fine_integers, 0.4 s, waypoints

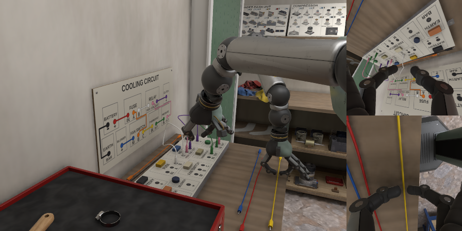R 283 -6 15, -8 0 -100, -99 9 8, 9, tips 0 -15 129, 23 103 129, 0 12 130, -23 103 129. L 549 237 236, 28 -47 -83, 78 62 -9, 23, tips 0 21 145, 23 -102 130, 0 -20 147, -23 -102 129. Base. Camera 381 1023 544, 29 -91 -29, -95 -30 1
28254,-636,1538,20794,-22711,-895,877,0,-1451,12891,2303,10255,12900,0,1195,13034,-2303,10259,12895,54852,23739,23550,11027,23830,-4469,2337,0,2119,14490,2303,-10218,12955,0,-1988,14690,-2303,-10223,12913,0,0,0

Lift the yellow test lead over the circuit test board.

28265,-681,53,20813,-22716,-889,895,0,-1439,12894,2303,10263,12891,0,1282,13110,-2303,10265,12887,54852,23724,23553,11029,23828,-4470,2311,0,2153,14439,2303,-10189,12967,0,-2013,14698,-2303,-10230,12905,5,1,0
